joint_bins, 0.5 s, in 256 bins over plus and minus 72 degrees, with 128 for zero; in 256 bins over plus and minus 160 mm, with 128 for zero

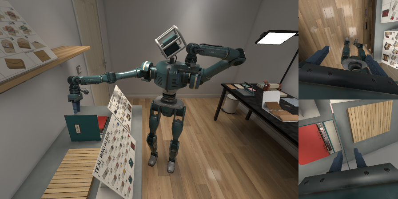R joints 79 52 -52 44 -104 88 55, 599 -519 1110, 31 14 -94, 86 37 34, 34. L joints 152 42 -111 112 139 -97 64, 312 163 1317, 0 0 -100, 0 -100 0, 110. Torso joints 490. Base. Camera 1151 205 1649, -82 -29 -50, -34 94 2

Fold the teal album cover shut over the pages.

121 127 128 124 129 121 126 79 128 128 128 128 128 128 128 255 128 128 128 128
